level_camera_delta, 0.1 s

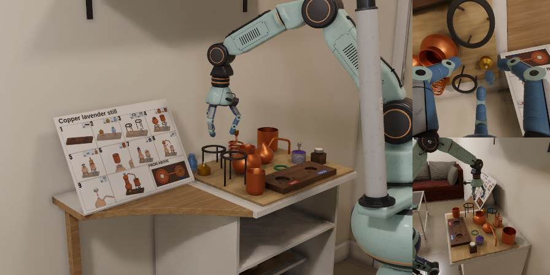R 40 461 1719, -3 100 2, -100 -3 -1, 64, tips 0 -45 147, 33 18 147, -32 18 147. Base. Camera 640, 0 27 96, 100 0 0

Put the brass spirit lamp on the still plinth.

R475536520501517502488t500508500i495497500m505497500 B500500500
